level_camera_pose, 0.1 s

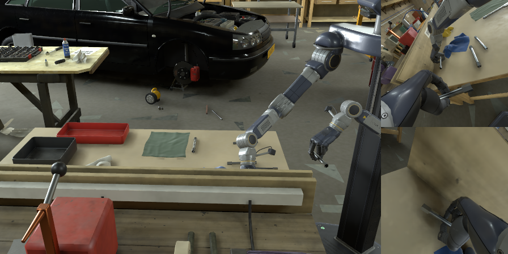R 242 917 1258, 0 100 0, 0 0 -100, 5, tips 17 33 107, 18 59 108, 6 45 63, -10 43 56, -22 42 51. L 524 783 1363, 0 100 1, 95 0 31, 10, tips 12 -33 123, 23 -57 125, 8 -60 125, -10 -43 56, -22 -41 51. Base. Camera 1744, 0 43 90, 100 1 0
R561729565500600500500500400005t500500500i500500500m500500500r500500500l500500500 L631696591500600501595500531010t500500500i500500500m500500500r500500500l500500500 B500500500

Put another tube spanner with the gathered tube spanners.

R560727565500600500500500400000t500505497i501494497m500499500r500499500l501499501 L631696591500600501595500531000t511462480i497522489m498515492l501500500
